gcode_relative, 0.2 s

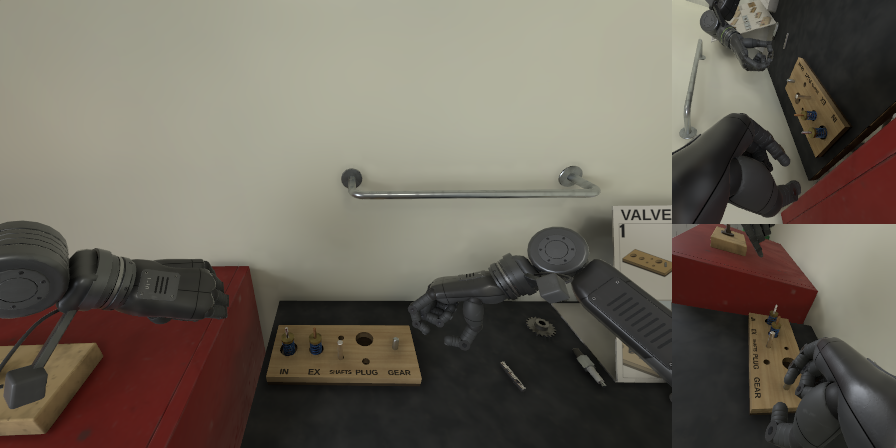R 535 -85 91, -27 27 -93, 32 93 18, 12, tips 18 28 107, 18 66 108, 6 44 74, -10 40 66, -22 39 59. L 470 263 168, 56 12 -82, -21 98 0, 9, tips 15 -30 124, 15 -64 126, 7 -44 74, -10 -40 66, -21 -39 60. Base. Head 9 20. Camera 163 15 503, 87 14 -48, 15 -99 -2

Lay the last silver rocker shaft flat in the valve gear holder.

T1 G91 G1 X2.4 Y-21.2 Z-7.7 A-1.5 B-3.6 C5.5 S11.1
T2 G91 G1 X0.0 Y0.0 Z0.0 A0.0 B0.0 C0.0 S8.9
